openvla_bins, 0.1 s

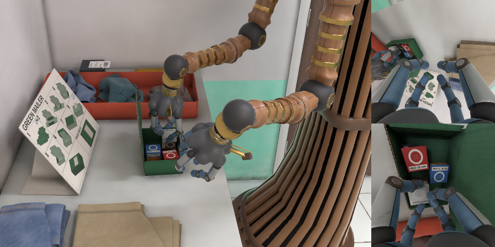R -97 31 1619, -22 78 58, -76 -51 39, 30, tips 0 -46 178, 0 -8 168, -8 3 170, -48 2 179. L 13 117 1279, -41 48 77, 50 83 -25, 37, tips 0 29 179, 28 0 179, 0 -28 179, -28 0 179. Base. Camera 976, 2 -85 -53

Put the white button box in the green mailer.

128 131 130 128 128 128 19 128 128 128 128 128 128 128 128 128 128 128 128 128 128 128 128 128 128 49 128 128 128 128 128 128 128 128 128 128 128 128 128 128 128
